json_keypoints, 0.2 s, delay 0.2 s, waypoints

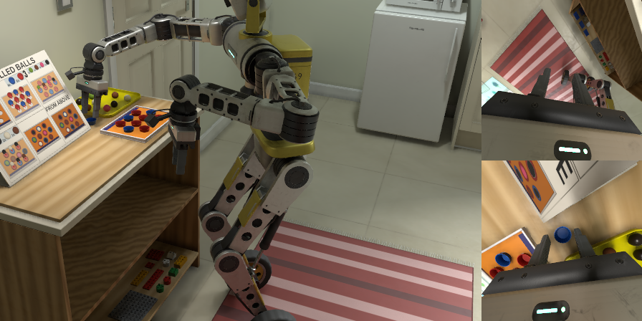R 555 -252 58, 16 13 -98, 64 -77 0, 47. L 330 349 154, 10 1 -99, 6 -100 0, 42. Base. Camera 497 1597 851, -23 -85 -48, -97 24 4
{"right": {"points": [536.3, -268.0, 175.3, 533.7, -226.6, 57.9, 576.7, -277.9, 57.9]}, "left": {"points": [317.5, 348.3, 273.2, 331.4, 318.1, 153.7, 328.0, 380.4, 153.9]}, "base": [0.0, 0.0, 0.000]}

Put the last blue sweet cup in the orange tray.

{"right": {"points": [536.4, -267.7, 154.9, 533.8, -226.3, 37.4, 576.8, -277.6, 37.5]}, "left": {"points": [316.2, 349.1, 273.4, 331.1, 318.4, 154.1, 326.7, 380.7, 153.9]}, "base": [0.0, 0.0, 0.001]}
